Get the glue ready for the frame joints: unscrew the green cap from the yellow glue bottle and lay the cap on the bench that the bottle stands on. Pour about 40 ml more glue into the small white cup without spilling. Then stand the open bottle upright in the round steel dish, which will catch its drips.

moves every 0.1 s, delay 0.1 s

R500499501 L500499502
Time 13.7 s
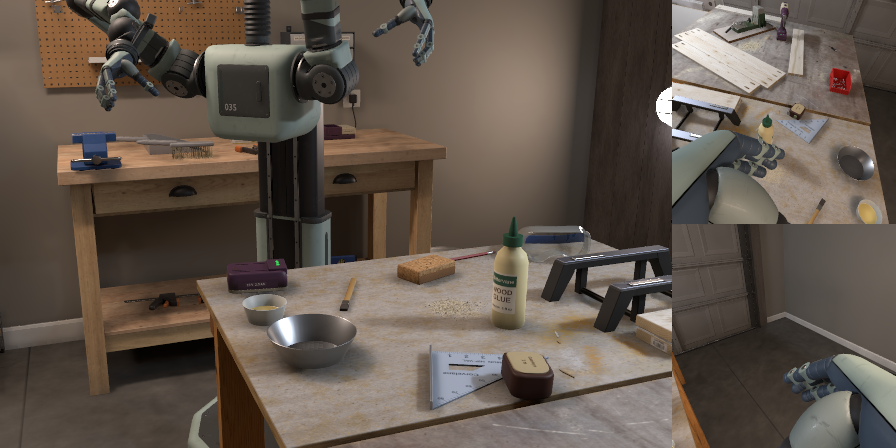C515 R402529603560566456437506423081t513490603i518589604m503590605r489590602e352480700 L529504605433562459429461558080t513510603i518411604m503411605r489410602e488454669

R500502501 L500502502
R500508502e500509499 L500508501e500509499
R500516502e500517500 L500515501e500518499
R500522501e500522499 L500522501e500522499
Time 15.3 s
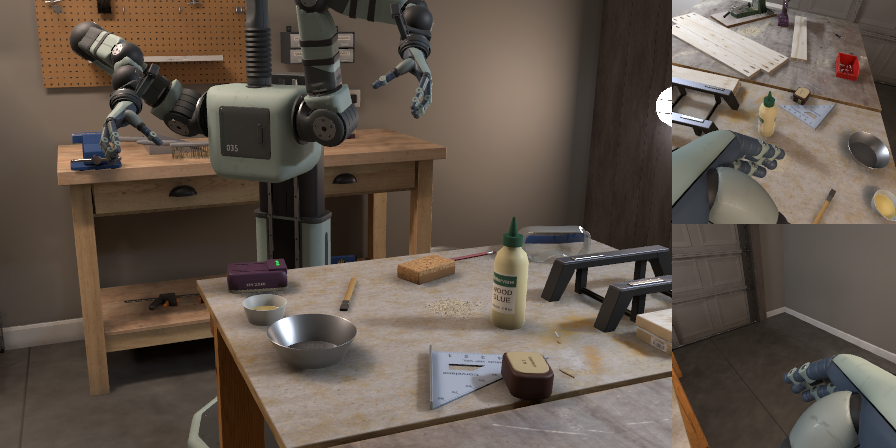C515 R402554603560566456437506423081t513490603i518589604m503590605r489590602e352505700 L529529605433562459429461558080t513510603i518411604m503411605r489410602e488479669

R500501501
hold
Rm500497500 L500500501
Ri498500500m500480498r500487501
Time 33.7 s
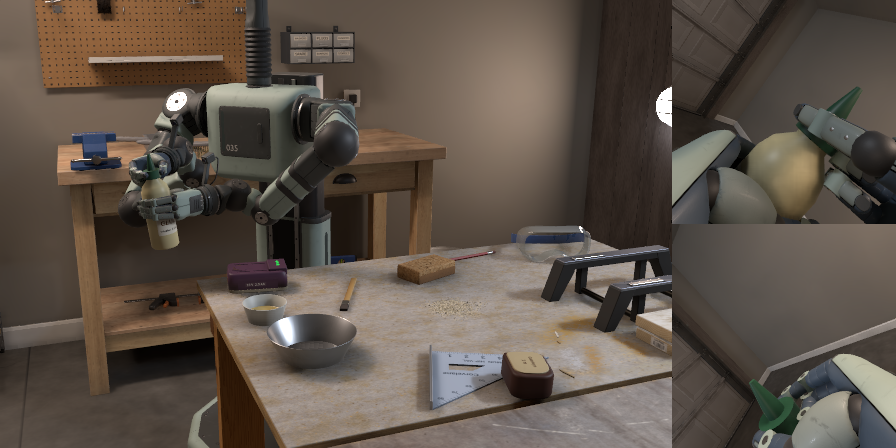C515 R410567600546506412412512455011t512523603i513555604m505537556r491535551e377605685 L404580601400500495495502600024t511487605i514446603m502454605r490451602e501553610

R501498502499499499500
R501498502499496499500
R500497501498494498500i509460474m500501498r500501498
R499498502498492498500e474502525
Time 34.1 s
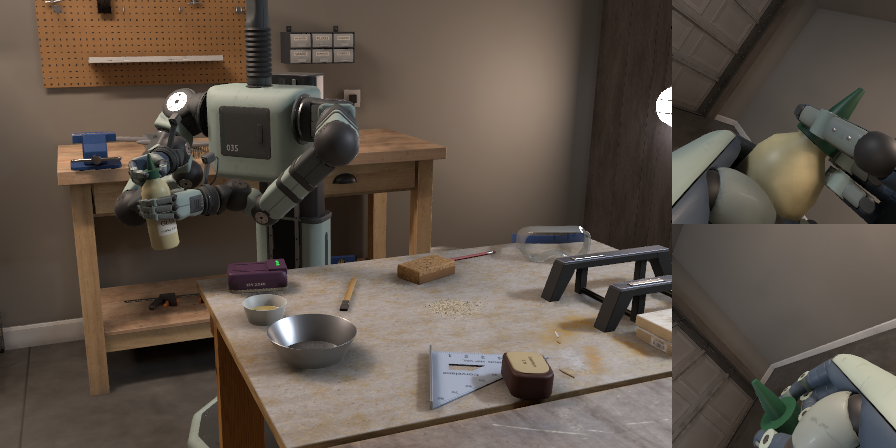C515 R410566600550506414414512451010t512524603i513555604m505537554r491535550e374606687 L404580601400500495495502600024t510487605i514446603m503453605r490450602e501553610

R500498502498490498500e476502525 Lt503462491m501510496r500506498
R501499502498489498500t507540476r500500498e482502521
R502500502498487498500e483497516
R502500502498485498500e478489511
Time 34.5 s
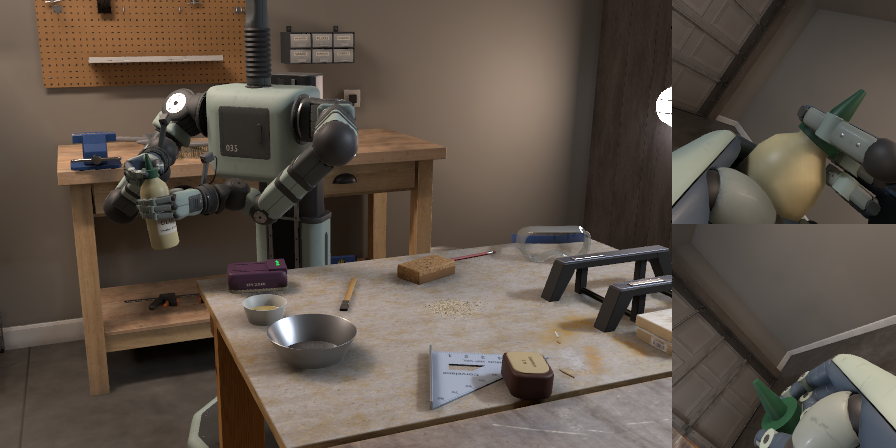C515 R410566600561504421421512440010t512524603i513555604m505538552r491536548e364606696 L403580601400501494494502600025t510487605i514446603m503453605r490450602e500553610

R502500501498483498500e472481508
R501500501498480497500e467472507 Lt505461490r500505499
R501500501498477496500e466468507
R501500501498475496500e471468505
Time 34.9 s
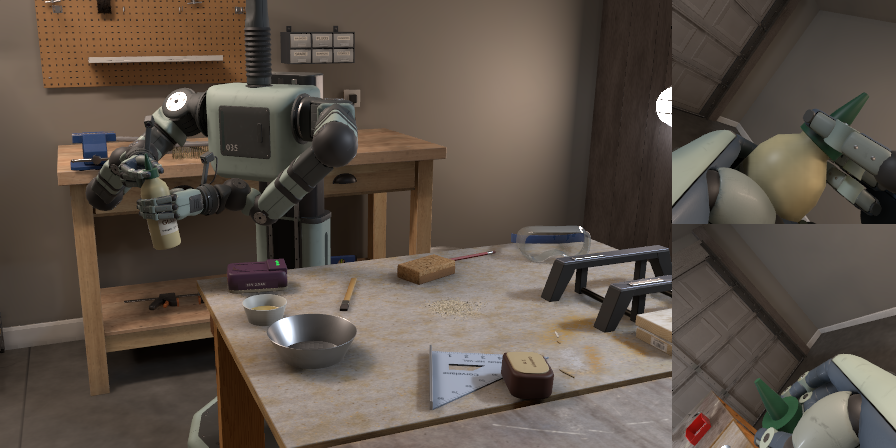C515 R410566600579501439439513422009t512525603i513555604m505539550r491536546e353598700 L403580601400501493493502600025t509487605i514446603m503453605r490450602e500553610

R502499501497475497500e478471502
R502499501497476497500e484474498
R502499501497476496500e490476493
R503499501497474496500e494478488 Lt506461490r500505499
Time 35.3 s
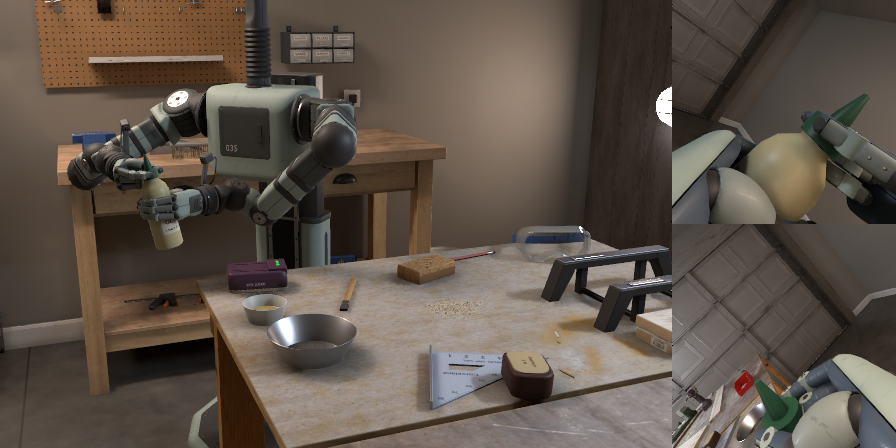C515 R410567601594497467468512406009t513525603i513555604m505538549r491536546e342585701 L403580601400501492492503600023t510487605i514447603m503454605r490451602e500554610

R503499501497474496500
R503499501498474496500
R503499501498474496500
R504499501497474496500
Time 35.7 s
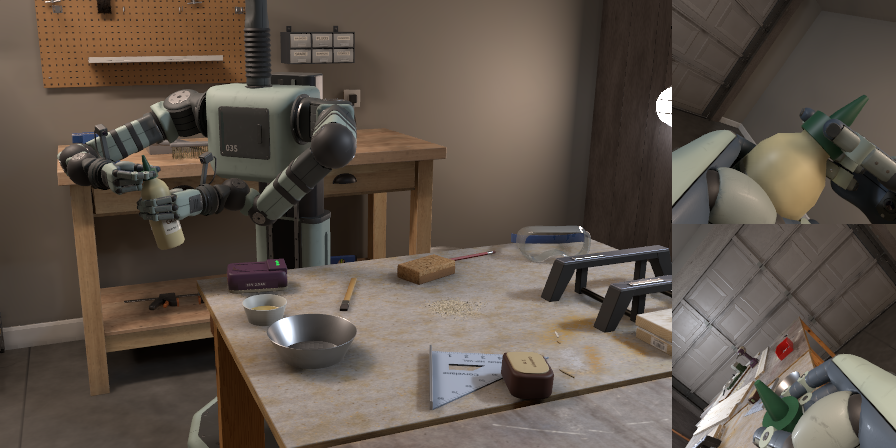C515 R409567601600493501501511401009t513524603i513554604m506538549r491536546e341577695 L403580601400501492492502600023t511487605i514448602m503455605r490452602e499554610

R505499502497475496500
R505499502498477496500
R504500502499481497500i508462475 Lt505461490m500507497
R504500502499487498500
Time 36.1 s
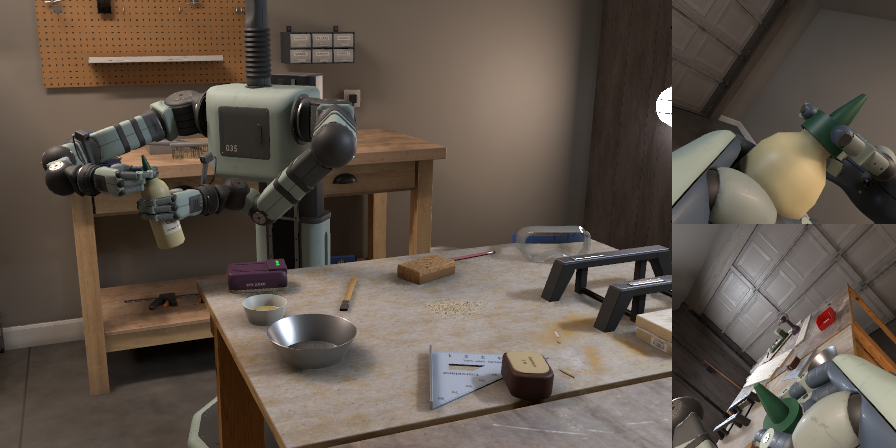C515 R409566602594490532533507406010t512524603i513553604m505539550r491536547e346570684 L403580601400501493493502600023t512487605i514448602m503456605r490453602e500554610

R504500502499492498500
R504500503500495498500
Lm501505497
hold
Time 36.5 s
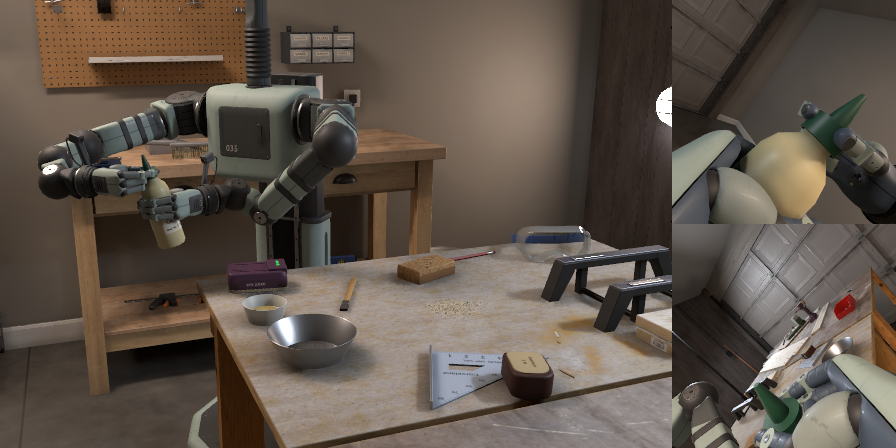C515 R409566602590490542542506410010t512524603i513553604m505539550r491536547e350566678 L403580601400501494494502600023t513487605i514448602m502456604r490453602e500554610

hold
R505500503500500499500t508541475
R506500503499500500500
R508500504497500501500
R509500505496500501500
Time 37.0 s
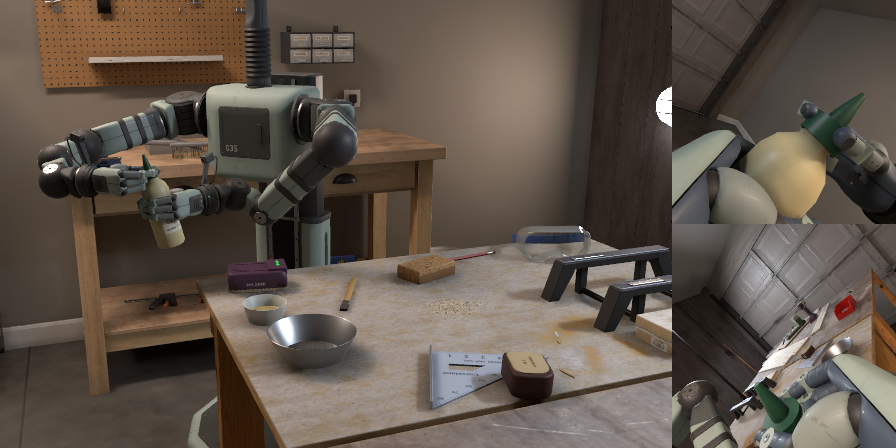C515 R410566602591492542542505409010t512524603i513553604m505539550r491536547e350566678 L403580601400501494494502600023t513487605i514448602m503456604r489453602e500554610

R510500506495499502500 L500498500
R511500506495499502500
R511500505496499501500
R510500505498499500500 Lt504461490m501505499
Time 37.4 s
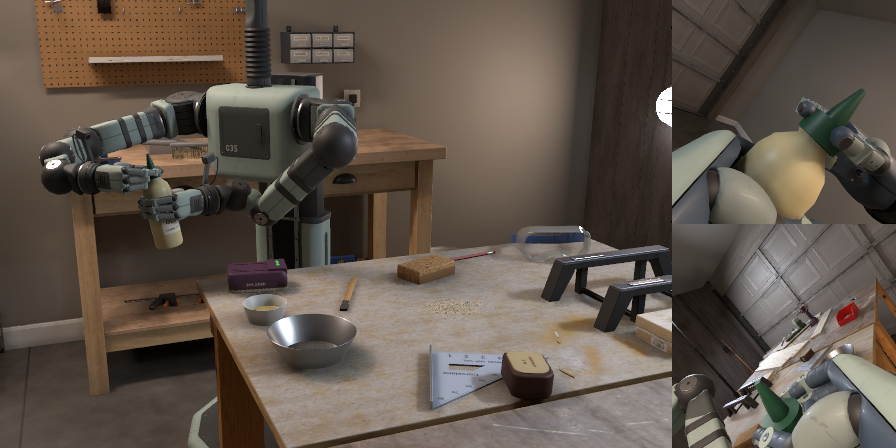C515 R411566603591499542542499409009t513524603i513553604m505539550r491536547e349565678 L404580602400500494494502600022t512487605i514448602m503456604r489452602e500554610

hold
R508500505500499499500
Li503519493m501507497
hold
Rt505534483i506470484m500500502
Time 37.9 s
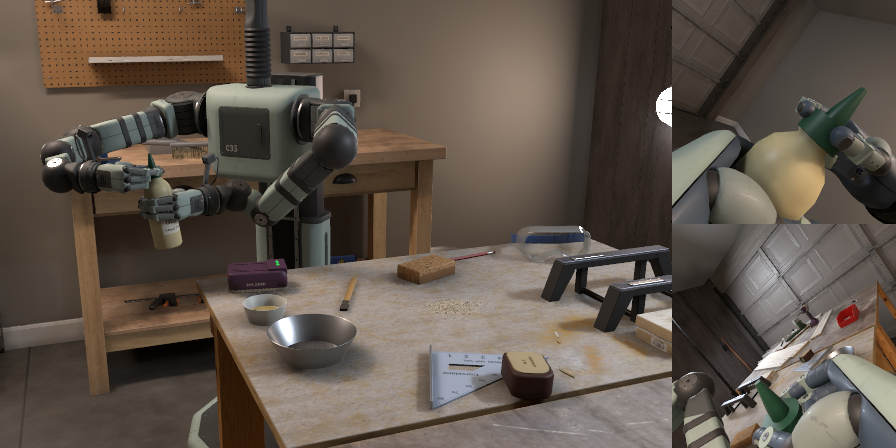C515 R411566603591501542542499409009t513524603i513553604m505539550r491536547e349564678 L404580601400500494494502600023t511488605i514449602m503455605r489452602e500555610

R505499503t501512496i501489496m500500501
R502499503t500499500i500501500
R501499503
hold
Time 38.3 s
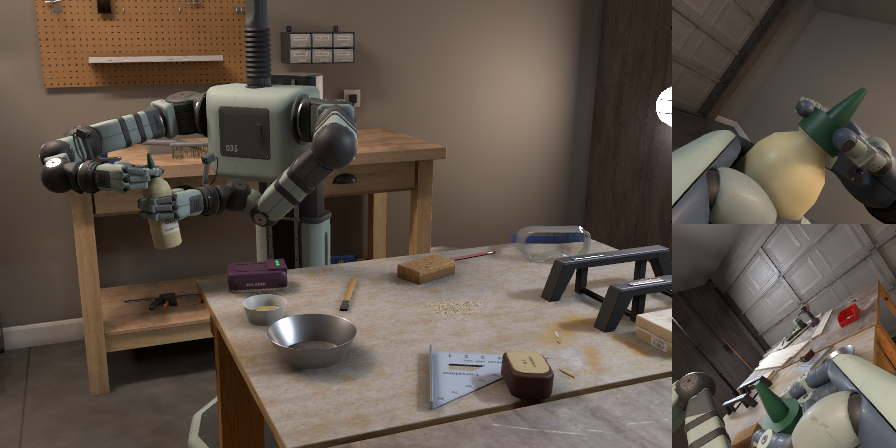C515 R411566603591501542542499409012t513522603i513554604m505539550r491536547e349564678 L403580601400500494494503600023t511488605i514449602m504456605r489452602e500554610

R504499502t501500500i501500500
Rt500497500i500502500m500499501r500500501
Rt500492500i500507500m500498503r500499503
Rt500488500i500514500m500498508r500499504
Rt500488501i500516501m500499509r500499504
